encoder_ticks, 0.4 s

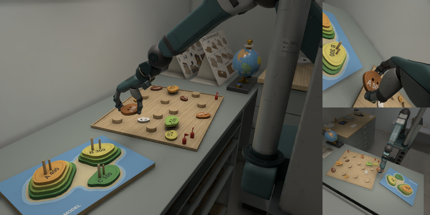R joints -86 38 93 11 -12, 94 646 137, 13 3 -99, -10 99 1, 56, tips 14 11 124, 22 82 125, 4 82 125. Torso joints 598. Base. Camera -637 122 541, 80 44 -40, 49 -87 3
1066,2477,3109,2168,1909,56,14,11,124,22,82,125,4,82,125,598,0,0,2048

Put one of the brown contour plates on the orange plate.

1066,2477,3108,2169,1909,41,16,35,120,20,66,123,4,74,123,598,-127,5,1994
